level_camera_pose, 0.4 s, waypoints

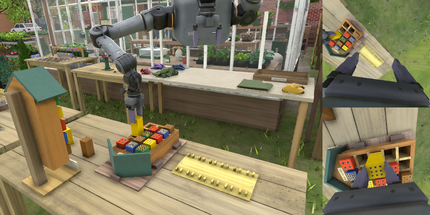R -147 474 1023, 0 100 0, 54 0 84, 43. L 206 131 1077, 0 100 0, 100 0 5, 94. Base. Camera 657, -2 38 93, 100 5 0
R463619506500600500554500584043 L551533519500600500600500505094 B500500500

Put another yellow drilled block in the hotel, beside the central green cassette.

R463625506500600500554500584033
